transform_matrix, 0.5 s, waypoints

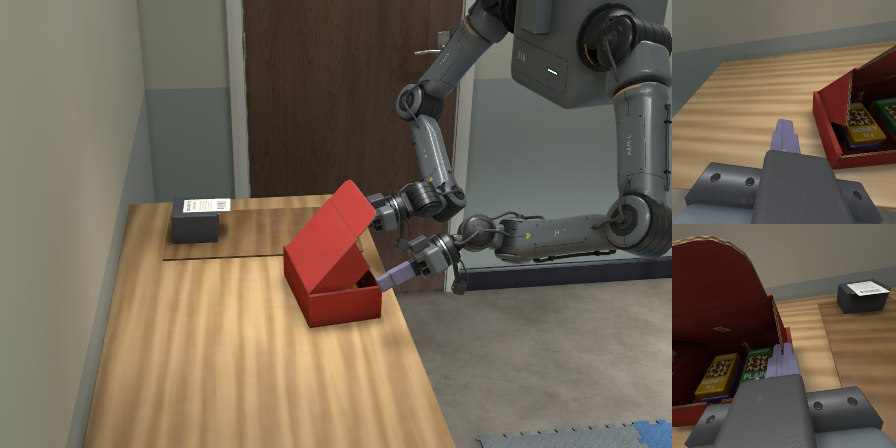R 489 -110 112, 98 -2 -21, -2 -100 0, 2. L 489 189 127, 91 -2 -41, -16 -94 -31, 0. Base. Camera 1010 1579 948, -26 -87 -42, -96 29 1
right matrix: 0.213 -0.017 0.977 0.489 -0.002 -1.000 -0.017 -0.110 0.977 0.001 -0.213 0.112; gripper: 0.002
left matrix: 0.378 -0.156 0.913 0.489 -0.343 -0.939 -0.019 0.189 0.860 -0.306 -0.408 0.127; gripper: 0.000
base: 0.000 0.000 0.000

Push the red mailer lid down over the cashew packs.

right matrix: 0.223 -0.018 0.975 0.489 -0.002 -1.000 -0.018 -0.110 0.975 0.002 -0.223 0.111; gripper: 0.000
left matrix: 0.439 -0.364 0.821 0.551 -0.621 -0.784 -0.016 0.188 0.649 -0.503 -0.571 0.127
